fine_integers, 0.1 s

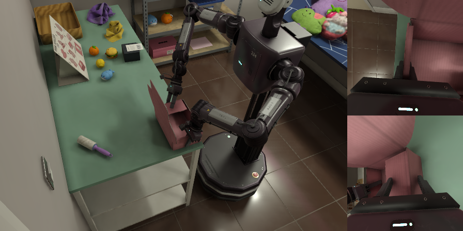R 468 -155 861, 47 50 -72, -1 -82 -58, 69. L 472 89 805, 29 0 -96, 0 -100 0, 9. Base. Camera 925 847 2015, -29 -60 -75, -92 39 4
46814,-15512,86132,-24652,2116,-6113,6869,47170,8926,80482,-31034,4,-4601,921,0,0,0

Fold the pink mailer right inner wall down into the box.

46830,-14721,84965,-27506,1173,-6529,6436,47155,8872,80125,-31062,11,-4737,697,8,5,-1
